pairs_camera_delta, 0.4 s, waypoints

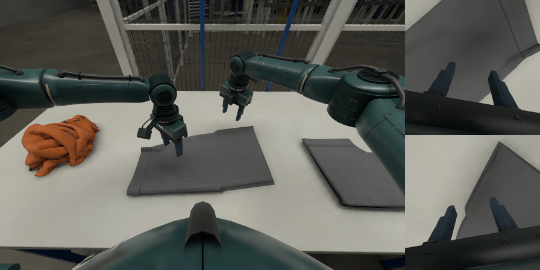R 119 -88 641, -1 63 78, 73 54 -42, 57. L -99 40 522, -1 71 71, -72 -49 49, 57. Base. Head 0 45. Camera 1291, 0 -71 -71

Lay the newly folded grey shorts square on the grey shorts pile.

R: position x=-67 y=+28 z=-17 rotation rx=-2.7 ry=-16.1 rz=-18.3 | L: position x=+86 y=+47 z=-39 rotation rx=+0.2 ry=-17.4 rz=-17.6
